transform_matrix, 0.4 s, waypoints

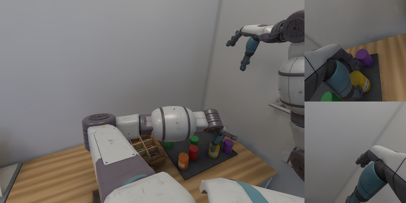R 788 99 540, 52 24 -82, 74 35 57, 119, tips 21 -14 152, 30 130 154, 6 130 155. L 693 115 79, 1 0 -100, -93 37 0, 45, tips 21 -23 153, 34 -88 155, 9 -90 155. Base. Camera 62 257 663, 83 28 -48, 30 -95 -3
right matrix: -0.421 0.743 0.521 0.788 0.907 0.347 0.238 0.099 -0.004 0.572 -0.820 0.540; gripper: 0.119; thumb: 0.021 -0.014 0.152; index: 0.030 0.130 0.154; middle: 0.006 0.130 0.155
left matrix: -0.371 -0.929 0.006 0.693 -0.929 0.371 0.003 0.115 -0.005 -0.005 -1.000 0.079; gripper: 0.045; thumb: 0.021 -0.023 0.153; index: 0.034 -0.088 0.155; middle: 0.009 -0.090 0.155
base: 0.000 0.000 0.000

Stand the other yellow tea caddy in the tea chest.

right matrix: -0.421 0.743 0.521 0.788 0.907 0.347 0.237 0.099 -0.004 0.572 -0.820 0.539
left matrix: -0.371 -0.929 0.006 0.692 -0.929 0.371 0.003 0.116 -0.005 -0.004 -1.000 0.078; gripper: 0.027; thumb: 0.023 -0.042 0.150; index: 0.033 -0.081 0.153; middle: 0.009 -0.082 0.152
